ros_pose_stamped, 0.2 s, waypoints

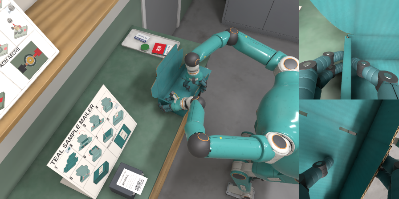R 499 -61 26, -18 -4 -98, -94 -29 19, 53, tips 0 -36 145, 12 34 146, -12 35 147. L 632 101 29, 81 -10 -58, -15 -99 -4, 6, tips 0 10 145, 12 -14 146, -12 -13 147. Base. Camera 338 827 1199, 26 -51 -82, -91 -41 -4
right_pose: {position: {x: 0.4992, y: -0.0608, z: 0.0262}, orientation: {x: 0.799, y: -0.593, z: -0.061, w: 0.073}}
right_gripper: {position: 0.0531}
right_thumb: {thumb_x: 0.0000, thumb_y: -0.0357, thumb_z: 0.1454}
right_index: {index_x: 0.0115, index_y: 0.0345, index_z: 0.1463}
right_middle: {middle_x: -0.0115, middle_y: 0.0346, middle_z: 0.1469}
left_pose: {position: {x: 0.6324, y: 0.1007, z: 0.0290}, orientation: {x: 0.887, y: -0.075, z: 0.456, w: 0.017}}
left_gripper: {position: 0.0060}
left_thumb: {thumb_x: 0.0000, thumb_y: 0.0098, thumb_z: 0.1448}
left_index: {index_x: 0.0115, index_y: -0.0140, index_z: 0.1456}
left_middle: {middle_x: -0.0115, middle_y: -0.0125, middle_z: 0.1466}
base: {forward: 0.0000, left: 0.0000, turn_left: 0.000}

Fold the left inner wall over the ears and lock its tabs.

right_pose: {position: {x: 0.5007, y: -0.0642, z: 0.0117}, orientation: {x: 0.794, y: -0.598, z: -0.069, w: 0.089}}
right_gripper: {position: 0.0548}
right_thumb: {thumb_x: 0.0000, thumb_y: -0.0435, thumb_z: 0.1473}
right_index: {index_x: 0.0115, index_y: 0.0235, index_z: 0.1447}
right_middle: {middle_x: -0.0115, middle_y: 0.0350, middle_z: 0.1469}
left_pose: {position: {x: 0.6333, y: 0.1048, z: 0.0111}, orientation: {x: 0.877, y: -0.074, z: 0.474, w: 0.013}}
left_gripper: {position: 0.0000}
left_thumb: {thumb_x: 0.0000, thumb_y: 0.0060, thumb_z: 0.1429}
left_index: {index_x: 0.0115, index_y: -0.0134, index_z: 0.1446}
left_middle: {middle_x: -0.0115, middle_y: -0.0081, middle_z: 0.1454}
base: {forward: 0.0002, left: -0.0005, turn_left: 0.000}
